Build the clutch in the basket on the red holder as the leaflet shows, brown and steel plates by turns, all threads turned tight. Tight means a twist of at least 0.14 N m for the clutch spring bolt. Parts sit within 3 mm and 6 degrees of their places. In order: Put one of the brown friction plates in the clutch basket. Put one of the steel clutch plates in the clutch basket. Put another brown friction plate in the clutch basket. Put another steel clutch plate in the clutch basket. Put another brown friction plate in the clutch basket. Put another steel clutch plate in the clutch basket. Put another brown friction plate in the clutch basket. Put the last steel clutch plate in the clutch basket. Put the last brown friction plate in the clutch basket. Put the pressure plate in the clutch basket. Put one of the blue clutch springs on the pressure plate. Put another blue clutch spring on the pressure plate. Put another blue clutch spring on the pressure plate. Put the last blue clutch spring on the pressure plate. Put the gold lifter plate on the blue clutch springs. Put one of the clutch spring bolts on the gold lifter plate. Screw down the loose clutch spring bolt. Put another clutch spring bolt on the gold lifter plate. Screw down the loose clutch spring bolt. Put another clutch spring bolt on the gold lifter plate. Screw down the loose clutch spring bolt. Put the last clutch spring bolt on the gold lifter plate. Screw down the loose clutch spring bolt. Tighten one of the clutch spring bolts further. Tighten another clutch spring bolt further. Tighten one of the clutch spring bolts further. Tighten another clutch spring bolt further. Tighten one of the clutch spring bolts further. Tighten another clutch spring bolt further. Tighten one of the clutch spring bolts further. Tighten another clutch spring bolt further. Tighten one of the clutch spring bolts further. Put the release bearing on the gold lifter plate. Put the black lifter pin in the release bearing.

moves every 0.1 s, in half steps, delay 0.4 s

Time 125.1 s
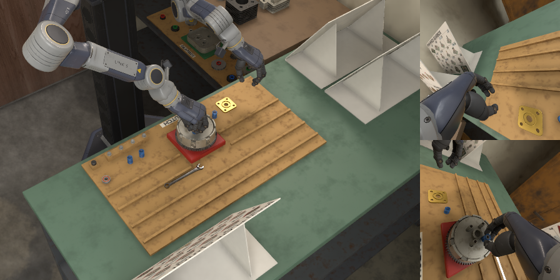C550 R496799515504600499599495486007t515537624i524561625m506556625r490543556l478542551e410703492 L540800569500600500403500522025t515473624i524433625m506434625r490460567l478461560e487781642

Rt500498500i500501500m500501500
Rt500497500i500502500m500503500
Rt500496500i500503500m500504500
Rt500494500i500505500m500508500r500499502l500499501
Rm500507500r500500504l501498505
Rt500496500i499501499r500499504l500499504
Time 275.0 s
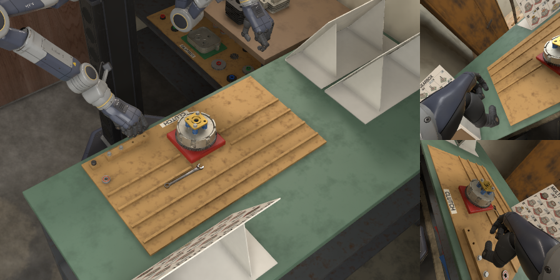C550 R448804512504600499598496481009t518530606i518564608m506543574r490540566l479539560e370696503 L543775582500600500439500579024t516480606i516426608m506456574r490460566l478461559e488782631

hold
hold
hold
hold
R501498502
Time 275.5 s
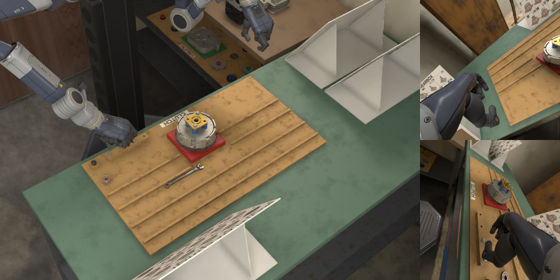C550 R440812509503600501599496513009t518530606i518564608m506543574r490540566l479539560e361705508 L543775582500600500439500579024t516480606i516426608m506456574r490460566l478461559e488782630

hold
R501498502
hold
hold
R500518500
R500536500
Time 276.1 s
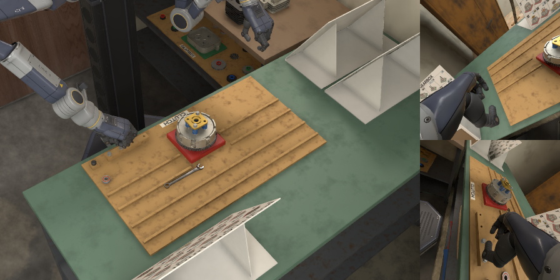C550 R440812509503600501599497512009t518530606i518564608m506543574r490540566l479539560e361705508 L543775582500600500439500579024t516480606i516426608m506456574r490460566l478461559e488782631

R501536502
R500528502
R500514502498500500500
hold
hold
Rt500504500i501496500
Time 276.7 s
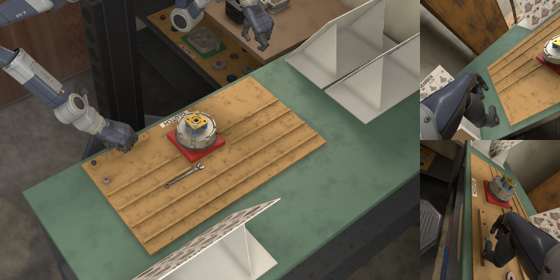C550 R441818509503600501599496512009t518530606i518564608m506543574r490540566l479539560e362710507 L543775582500600500439500579024t516480606i516426608m506456574r490460566l478461559e488782630

Ri501495500
R500500502t500504500i500495500
Ri500495500
Rt500502500i500495500
Ri500498500
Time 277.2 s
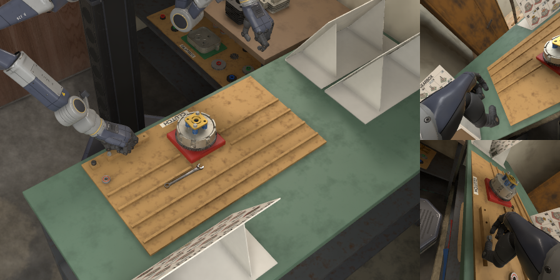C550 R440820509504600500599496512008t518531606i518563608m506543574r490540566l479539560e361712508 L543775582500600500439500579024t516480606i516426608m506456574r490460566l478461559e488782631

Rt500500499i500498499l500500499
Rt501502498i501497498m500500497r500500497l500500497
Rl501500497
Rt500504498i501496498m500500497r500500497
Rt500503499m500500497r500500497l501501497
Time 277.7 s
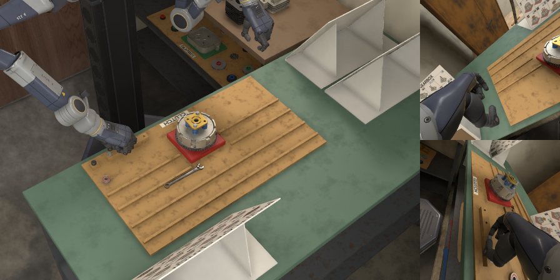C550 R441819509504600500599496512002t518534606i518558608m506543574r490540566l479539560e361712508 L543775582500600500439500579024t516480606i516426608m506456574r490460566l478461559e488782631

Rm500500497
Rm500500497r500500497l500500498
R501498502m500500497r500501497l500500498
R501488502
R501478502m500501498l500501499
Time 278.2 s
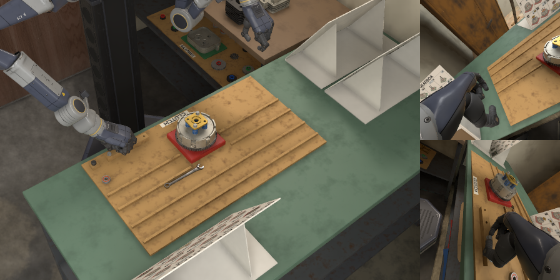C550 R440820509504600500599496512002t518534606i519557608m506544570r490540563l479539557e361712508 L543775582500600500439500579024t516480606i516426608m506456574r490460566l478461559e488782631

R503474503500496500500
R511472505500490500500r499501499l500501499
R531462509500474500500
R550454514500456500500e554470466
R566446518500444500500e569470461
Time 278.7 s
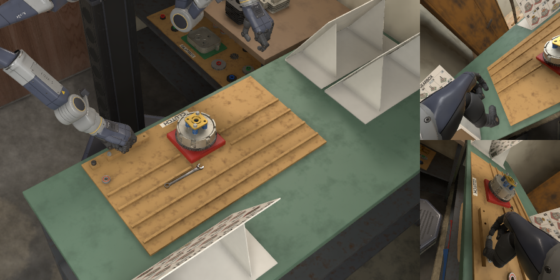C550 R441817509504600501599496512002t518534606i519557608m506544566r490541558l479540553e361710507 L543775582500600500439500579024t516480606i516426608m506456574r490460566l478461559e488782630

R571442521500438500500e575470462
R573442524500436500500e580476466
R571442521500438500500e585484471
R571448521500438500500
R573458522500436500500
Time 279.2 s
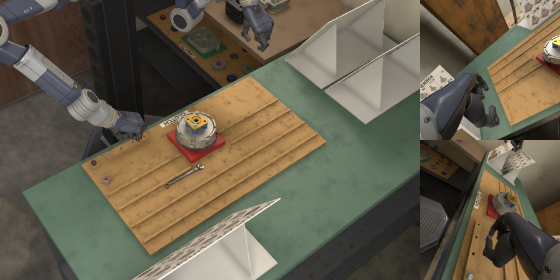C550 R449808511503600501593496537002t518534606i519557608m506545565r490542558l478541552e372702501 L543775582500600500439500579024t516480606i516426608m506456574r490460566l478461559e488782630

R573472522500436500500
R573484524500438500500
R571492523500438500500
R569500523500440500500
R555514517500452500500
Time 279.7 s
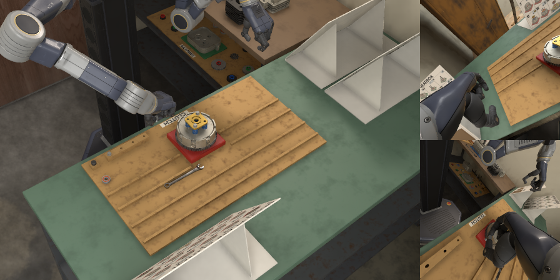C550 R471792517502600503549497587002t518534606i519557608m506545565r490542558l478541552e398698493 L543775582500600500439500579024t516480606i516426608m506456574r490460566l478461559e488782630

R538522513500466500500
R517514506500482500500
hold
R496500501
hold
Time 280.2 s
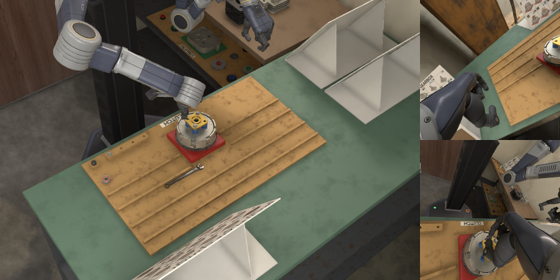C550 R489790523500600504499496600002t518534606i519557608m506545565r490542558l478541552e428705495 L543775582500600500439500579024t516480606i516426608m506456574r490460566l478461559e488782630

hold
hold
R500506500
R500514500
R498516500
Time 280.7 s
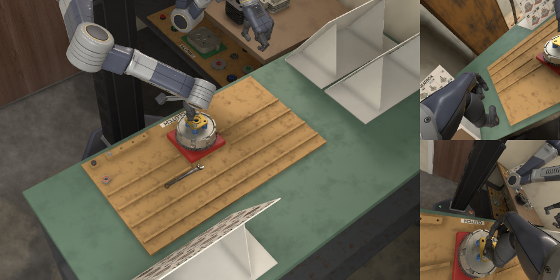C550 R492793524499600504487496599002t518534606i519557608m506545565r490542558l478541552e433707497 L543775582500600500439500579024t516480606i516426608m506456574r490460566l478461559e488782630

R498512500
R500506500
R500502502
hold
hold
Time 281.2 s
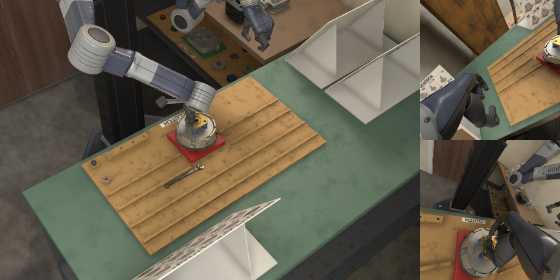C550 R492796523499600504487496599002t518534606i519557608m506545565r490542558l478541552e433709497 L543775582500600500439500579024t516480606i516426608m506456574r490460566l478461559e488782630

R498502501
R500504502
R500504502
R498504501
hold
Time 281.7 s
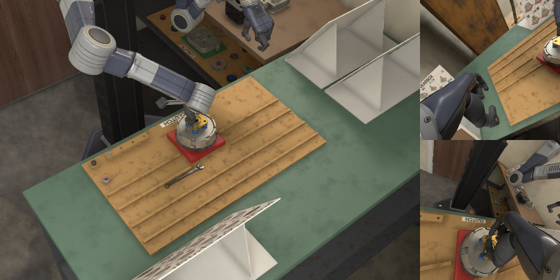C550 R492797523499600504487496599002t518534606i519557608m506545565r490542558l478541552e434709497 L543775582500600500439500579024t516480606i516426608m506456574r490460566l478461559e488782630

hold
hold
R500502502
hold
R500502500
hold
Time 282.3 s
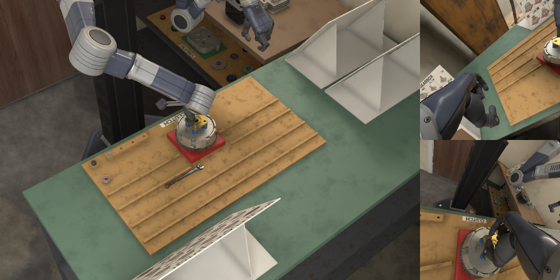C550 R492798523499600504487496599002t518534606i519557608m506545565r490542558l478541552e434710497 L543775582500600500439500579024t516480606i516426608m506456574r490460566l478461559e488782630

hold
R498498500498514500500t500506497i501493497r500501500
R498496500498530500500t500508496i501491496m500500499r500501499
R496496499500546500500t501509496l500501499
R496496499500560500500i502491495m500500498
R496498499500566500500r500501499
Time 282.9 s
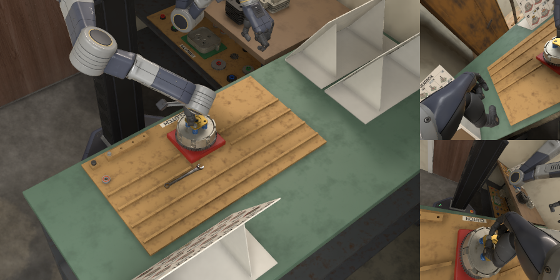C550 R492799524499600504487496599002t518534606i519557608m506545565r490542558l478541552e434711497 L543775582500600499439500579024t516480606i516426608m506456574r490460566l478461559e488782630

R496498499500568498500
R496498499500568498500
R496498501502568500500
R496498501502568500500
R496498501500568500500
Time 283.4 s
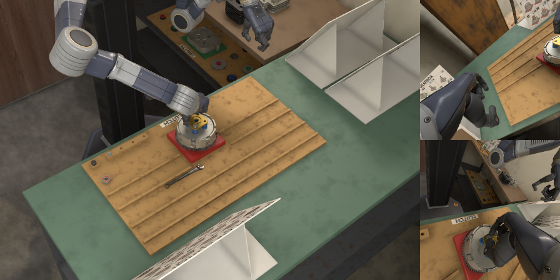C550 R492798523501600503527497596000t517536606i519556608m506545563r490543557l478542551e422708493 L543775582500600500439500579024t516480606i516426608m506456574r490460566l478461559e488782630

R497500503500568500500
R497500503500568500500
R497498505500568500500
R499498506500568500500e570446527
R499498504500568500500e556476522
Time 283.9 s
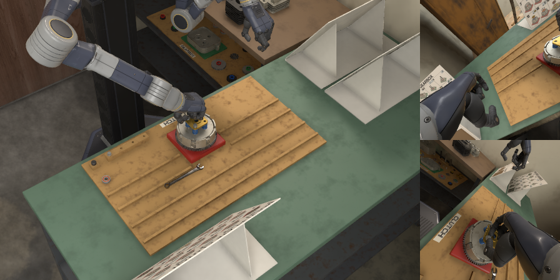C550 R492798522503600502583497555000t518536606i519556608m506545563r490543556l478542551e413698493 L543775582500600500439500579024t516480606i516426608m506456574r490460566l478461559e488782630

R497500503500568500500e542498512
R497500503500568500500e528520503
R499500504500568502500e513540491
R499500506500566502500e502566484
R499500506500566502500e496586483
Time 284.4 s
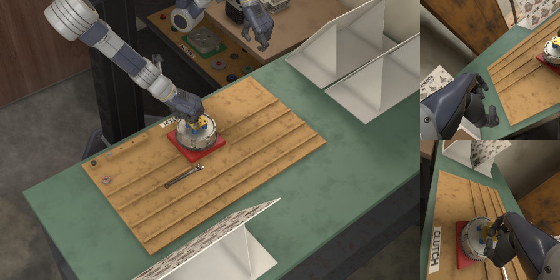C550 R492798522504600500600496500000t517535606i520555608m506545563r490543556l478542551e427684498 L543775582500600500439500579024t516480606i516426608m506456574r490460566l478461559e488782630

R499500506500568500500e508588492
R499500506500568500500
R499502506500568500500e546552515
R501502506500568500500
R501500506502568500500e540548520
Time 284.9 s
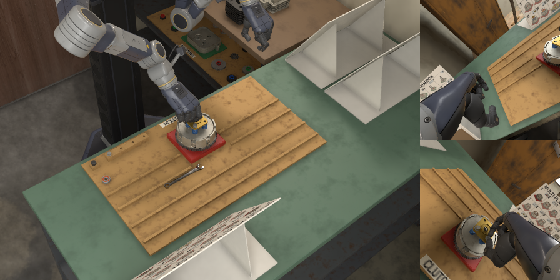C550 R491798522503600498580496440000t517535606i519555608m506545563r490543556l478542551e429698496 L543775582500600500439500579024t516480606i516426608m506456574r490460566l478461559e488782630

R501500506502568500500
R501502506500568500500e543530525
R503502505500568500500e545520527
R503500505500568500500
R503500505502568500500
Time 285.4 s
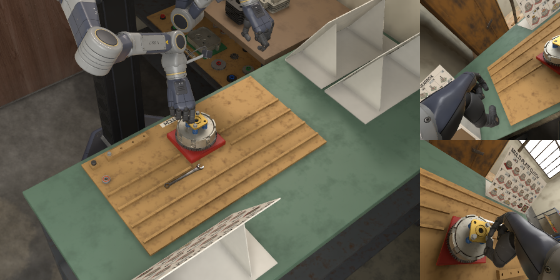C550 R490798522501600496527496404000t517535606i519555608m506545563r490543556l478542551e438713499 L543775582500600500439500579024t516480606i516426608m506456574r490460566l478461559e488782630

R503502505502568500500e520530519
R503502503500568500500
R501502502500568500500t503508497e523502516
R501502502500564498500e524482512
R502502500500540498500
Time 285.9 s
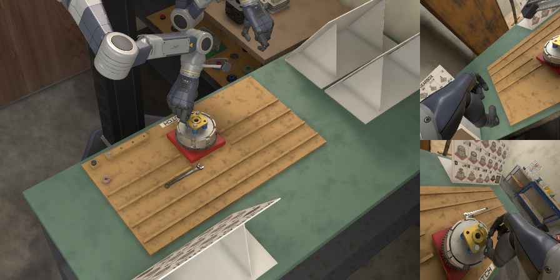C550 R490798523499600496463496407000t517535606i519556608m506545563r490543556l478542551e447722505 L543775582500600500439500579024t516480606i516426608m506456574r490460566l478461559e488782630

hold
hold
Rt502506498i501493496
R500502498500496500500t501502499i500498499
R502502499500488500500t500499500i500501500
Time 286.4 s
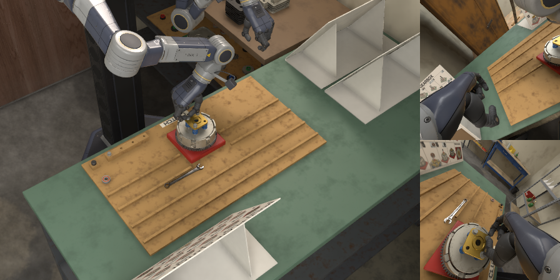C550 R490798524497600498416496446000t518536606i519556608m506545563r490543556l478542551e451722508 L543775582500600499439500579024t516480606i516426608m506456574r490460566l478461559e488782630

R502502499500478500500t500498500i500502500
R500502500500452500500t500496502i500504500e501478496
R500500502500426498500t500495500i500505500
R498498501500416498500t500497500i499506500m500499505r500498503l501498503
R496498501500416500500m500498507r500499503l500499503e480462481
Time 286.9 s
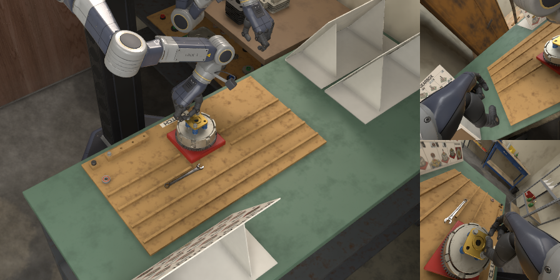C550 R490798523497600498418496443000t518535606i519556608m506545563r490543556l478542551e452722508 L543775582500600499439500579024t516480606i516426608m506456574r490460566l478461559e488782630

R498498500500416500500m500499507r500498506l500498505
R499498498500418500500i499500499m500500506r500499504l500499503e470456478
R498500500500418500500m500501504e468452480
R498500500500416500500m500501503r500500502l501500502
R498498500500416500500r500500502
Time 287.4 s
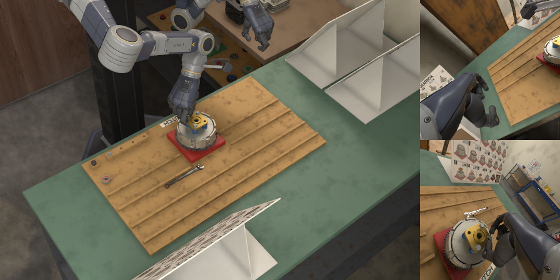C550 R491798523499600497469497405008t518531606i519564608m506543567r490542559l478541553e449714505 L543775582500600499439500579024t516480606i516426608m506456574r490460566l478461559e488782630

R498498500500418498500m500500501r500500502e423480469
R500498500500418498500r500500502l500500502e407492467
R500500500502416499500e399500474
R500498498500416498500
R500498498500416498500
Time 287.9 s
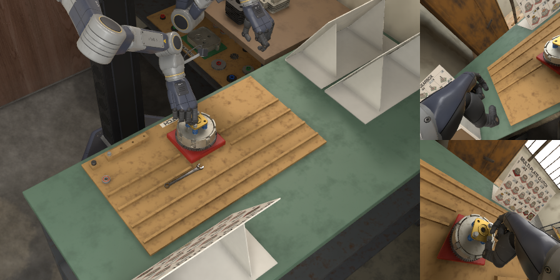C550 R491798522501600497548497412008t518531606i518564608m506544574r490541564l479539558e438702499 L543775582500600499439500579024t516480606i516426608m506456574r490460566l478461559e488783630

R502498499500418500500
R504498499500418498500
R504498501502416499500
R502498499502416500500e528476511
R504498499502418500500
